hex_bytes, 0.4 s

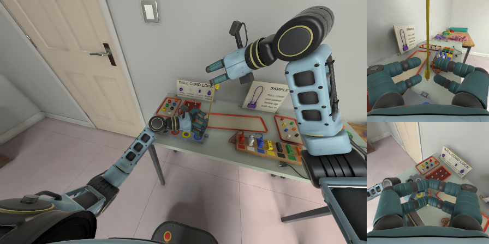R 99 180 395, -48 61 63, 80 0 60, 0, tips 19 -3 109, 19 6 111, -19 5 110, -19 -5 110. L 110 379 387, 98 4 18, 18 0 -98, 21, tips 19 18 109, 19 -19 109, -19 -19 109, -19 19 109. Base. Camera 512, 0 71 70, 100 0 0

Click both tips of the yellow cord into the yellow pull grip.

800800800800800800FFF80080080080080080080080080080080080089F7FF8A0800800800D16800800800800800800800800800800800800800800800
